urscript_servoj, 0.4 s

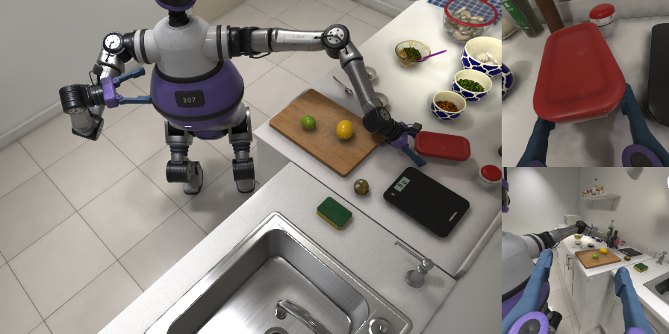R joints 62 19 -18 99 -58 82 -19, 414 -59 306, -32 95 -7, 94 30 -16, 100. L joints -54 109 28 65 -128 55 90, 483 839 21, 19 80 -57, 97 -24 0, 100. Torso joints 145. Camera 1290 312 1083, -58 -5 -81, 0 100 -6
servoj([1.0882, 0.3260, -0.3126, 1.7333, -1.0160, 1.4308, -0.3365]) # right
rq_move(0) # right
servoj([-0.9347, 1.9036, 0.4831, 1.1315, -2.2264, 0.9598, 1.5691]) # left
rq_move(0) # left
set_torso([0.145])

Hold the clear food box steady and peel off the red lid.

servoj([-0.9360, 1.9040, 0.4848, 1.1308, -2.2251, 0.9591, 1.5680]) # left
rq_move(102) # left
